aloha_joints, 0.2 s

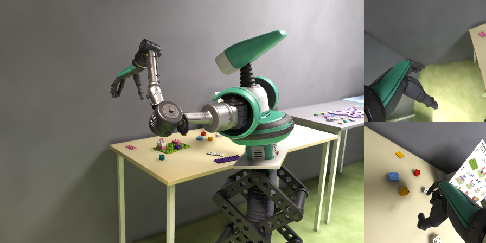R joints -14 35 46 114 28 -80 27, 354 -597 822, 0 0 -100, 66 -75 0, 37, tips 15 11 113, 15 83 114, 6 43 74, -10 40 66, -21 39 60. L joints 98 60 -45 110 76 -105 41, 489 263 1164, 0 0 -100, -100 0 0, 96, tips 15 12 123, 21 -106 124, 4 -106 125, -13 -107 122, -28 -104 102. Torso joints 204. Base. Camera -289 1503 1428, 39 -89 -25, -91 -40 2
[1.705, 1.050, -0.784, 1.926, 1.320, -1.836, 0.710, 1.00, 0.015, 0.012, 0.123, 0.021, -0.106, 0.124, 0.004, -0.106, 0.125, -0.013, -0.107, 0.122, -0.028, -0.104, 0.102, -0.242, 0.609, 0.796, 1.984, 0.486, -1.391, 0.480, 0.39, 0.015, 0.011, 0.113, 0.015, 0.083, 0.114, 0.006, 0.043, 0.074, -0.010, 0.040, 0.066, -0.021, 0.039, 0.060, 0.204, 0.000, 0.000, 0.000]

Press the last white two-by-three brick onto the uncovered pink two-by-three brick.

[1.705, 1.049, -0.785, 1.926, 1.320, -1.836, 0.710, 1.00, 0.015, 0.012, 0.123, 0.021, -0.106, 0.124, 0.004, -0.106, 0.125, -0.013, -0.107, 0.122, -0.028, -0.104, 0.102, -0.206, 0.617, 0.817, 1.915, 0.404, -1.424, 0.575, 0.39, 0.015, 0.011, 0.113, 0.015, 0.083, 0.114, 0.006, 0.043, 0.074, -0.010, 0.040, 0.066, -0.021, 0.039, 0.060, 0.204, 0.000, 0.000, 0.000]
